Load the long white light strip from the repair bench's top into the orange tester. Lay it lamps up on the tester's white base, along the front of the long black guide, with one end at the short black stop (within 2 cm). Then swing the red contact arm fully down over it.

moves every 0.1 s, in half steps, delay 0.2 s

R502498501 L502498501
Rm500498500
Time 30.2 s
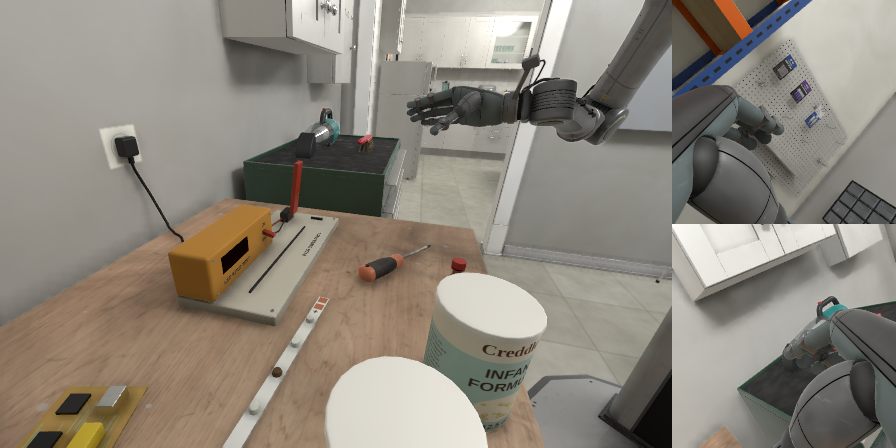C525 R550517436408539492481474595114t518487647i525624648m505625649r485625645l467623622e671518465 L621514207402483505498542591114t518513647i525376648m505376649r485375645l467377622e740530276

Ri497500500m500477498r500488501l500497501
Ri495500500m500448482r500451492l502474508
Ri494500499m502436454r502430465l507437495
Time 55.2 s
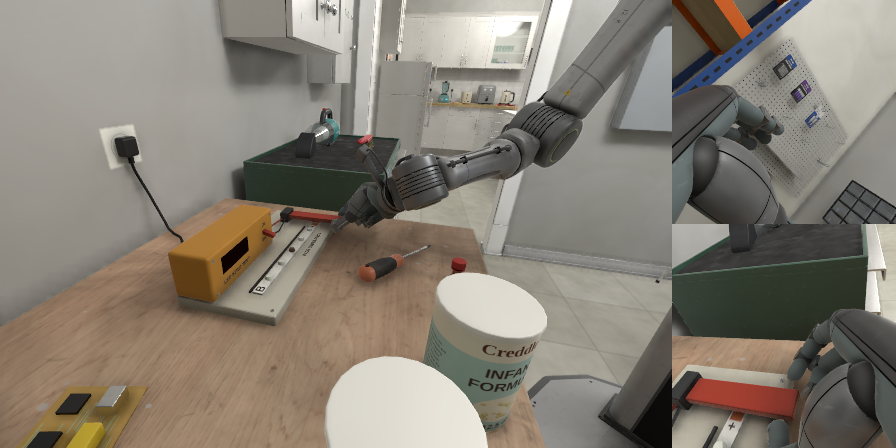C525 R502569408431571517524500597030t519523630i519589632m508552588r488548578l475547569e607522414 L621514207402483505498542591114t518513647i525376648m505376649r485375645l467377622e740530276

R539420517501458510500t501493510
R541422516501454510500t503496506i500504506
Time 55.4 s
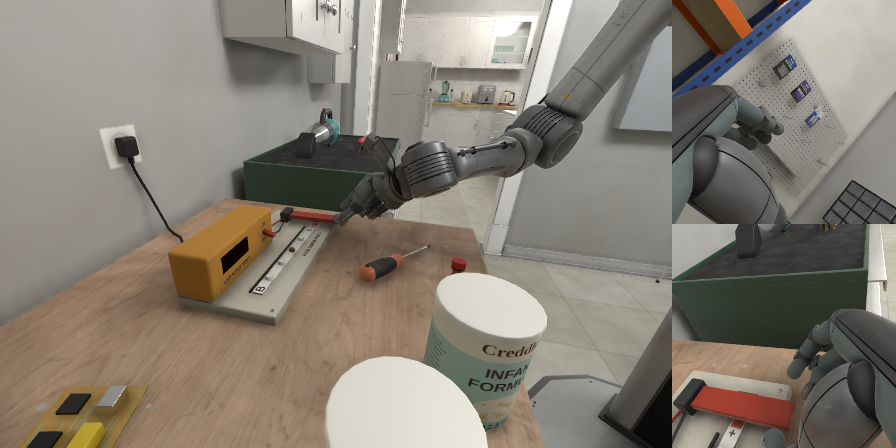C525 R505563409430570512517500598040t517516640i518595641m508552588r488548578l475547570e612524420 L621514207402483506498542591114t518513647i525376648m505376649r485375645l467377622e740530276

R539426515501456510500t501499502
R534434514501460510500t503500500
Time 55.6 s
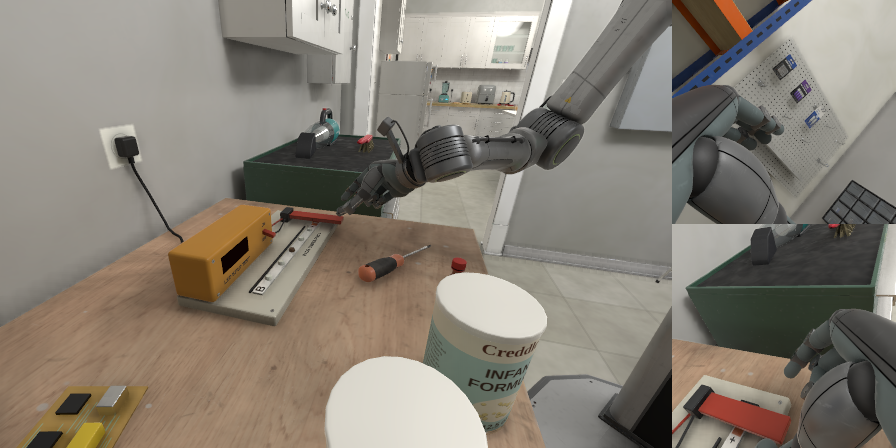C525 R507557410427568504506501600047t518511647i517600648m508552588r488547578l474547571e618525427 L621514208402483506498542591114t518513647i525376648m505376649r485375645l467377622e740530276

R526446512500468508500t502500500
R520462507500478506500t499499500
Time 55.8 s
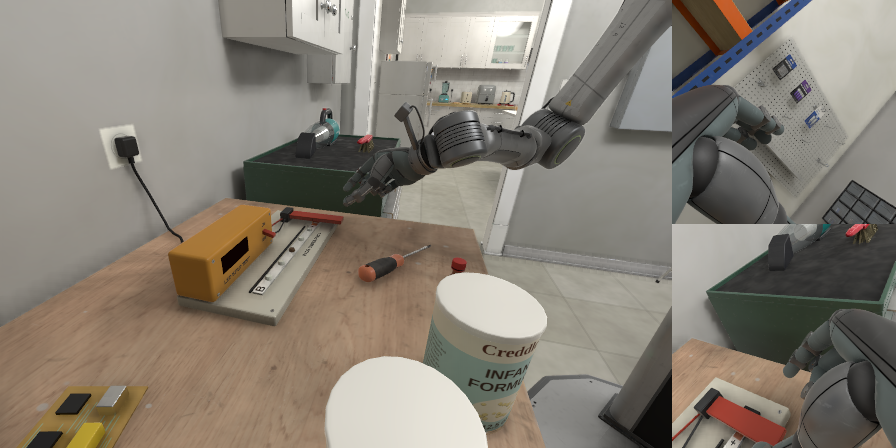C525 R510551410426567495494500600048t519511648i518601649m508552588r488547578l474547571e623526434 L621514208402483506498542591114t518513647i525376648m505376649r485375645l467377622e740530276

Rt497500500
R506488500500494502500
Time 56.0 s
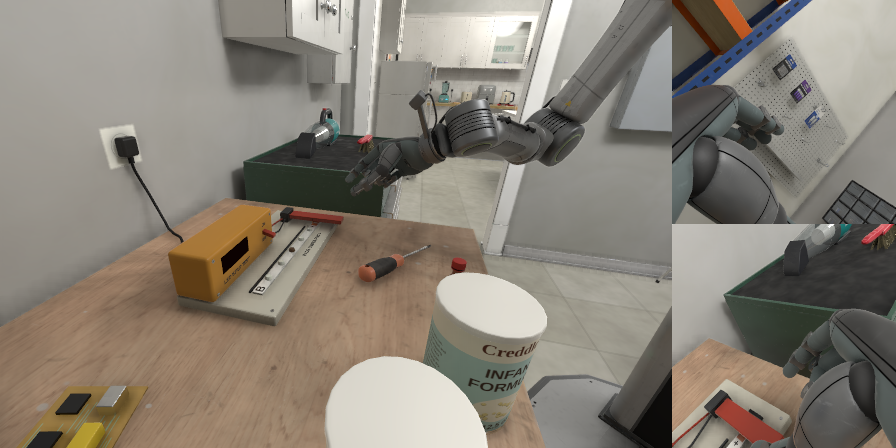C525 R512547411425565489486500599048t521511648i518601650m508552588r488547578l474547571e626525438 L621514208402483506498542591114t518513647i525376648m505376649r485375645l467377622e740530276

Rt499500500
hold
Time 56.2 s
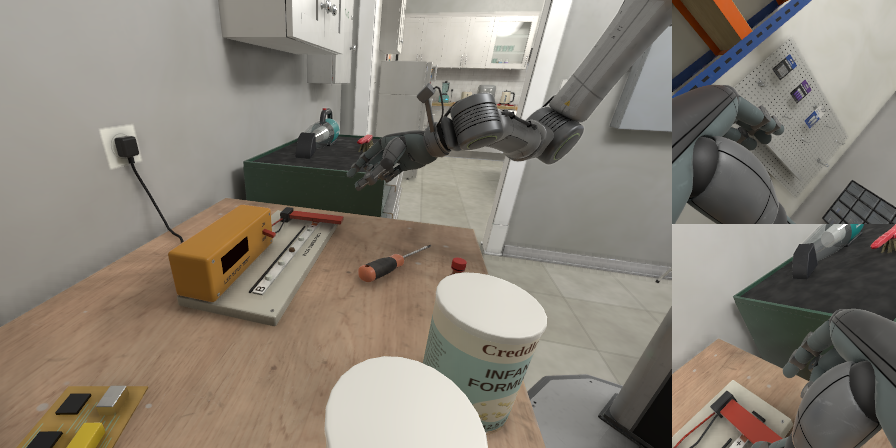C525 R513545411425564487483500598048t518511648i518601650m508552588r488547578l474547571e627525440 L621514208402483505498542591114t518513647i525376648m505376649r485375645l467377622e740530276

hold
R502498501
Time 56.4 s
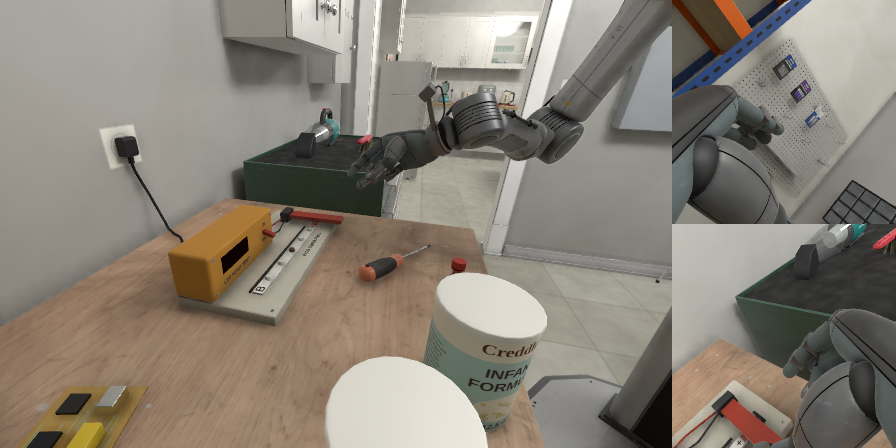C525 R513545411425564486482500598048t518511648i518601650m508552588r488547578l474547571e627525440 L621514208402483505498542591114t518513647i525376648m505376649r485375645l467377622e740530276

hold
hold
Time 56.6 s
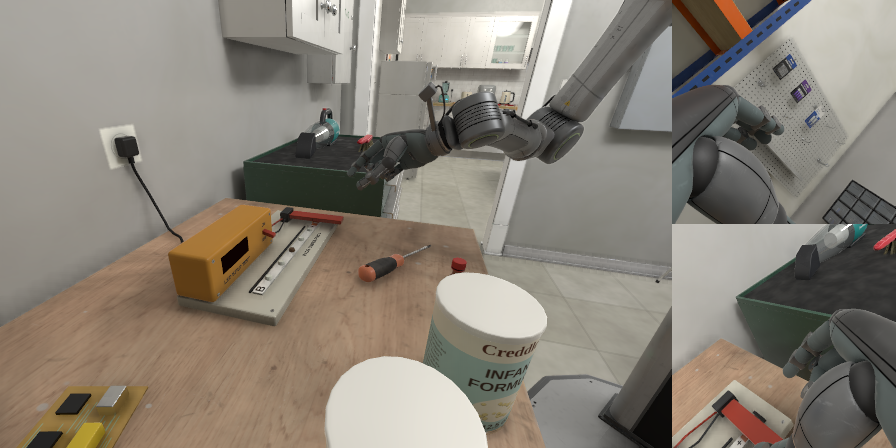C525 R513545411425564486482500598048t518511648i518601650m508552588r488547578l474547571e627525440 L621514208402483505498542591114t518513647i525376648m505376649r485375645l467377622e740530276

hold
hold
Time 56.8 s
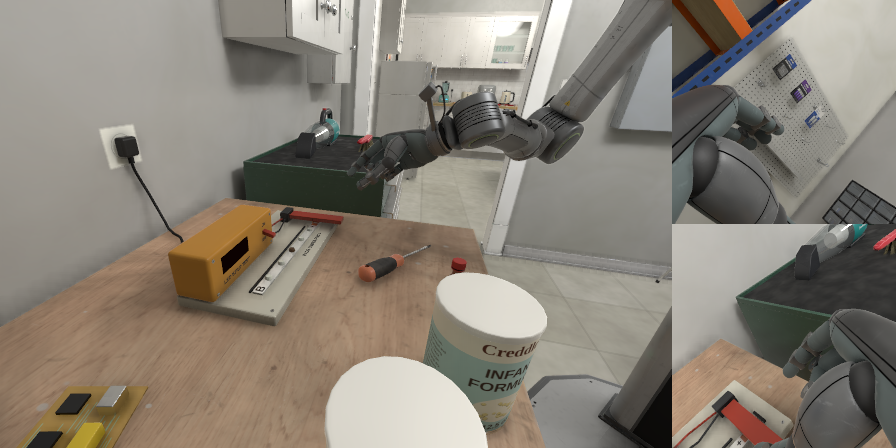C525 R513545411425564486482500598048t518511648i518601650m508552588r488547578l474547571e627525440 L621514208402483505498542591114t518513647i525376648m505376649r485375645l467377622e740530276

hold
hold
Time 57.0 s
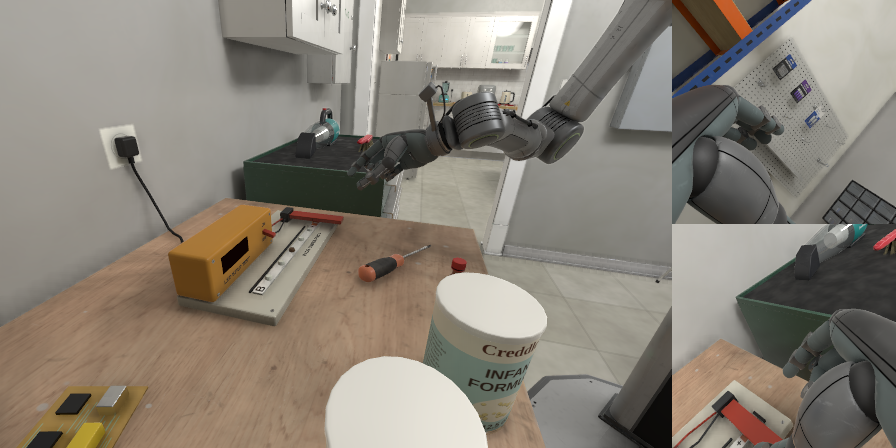C525 R513545411425564486482500598048t518511648i518601650m508552588r488547578l474547571e627525440 L621514208402483505498542591114t518513647i525376648m505376649r485375645l467377622e740530276

hold
hold
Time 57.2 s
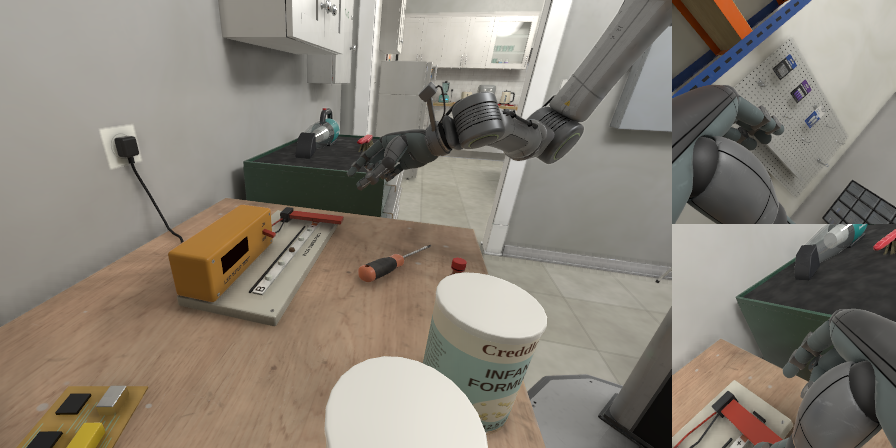C525 R513545411425564486482500598048t518511648i518601650m508552588r488547578l474547571e627525440 L621514208402483505498542591114t518513647i525376648m505376649r485375645l467377622e740530276

done
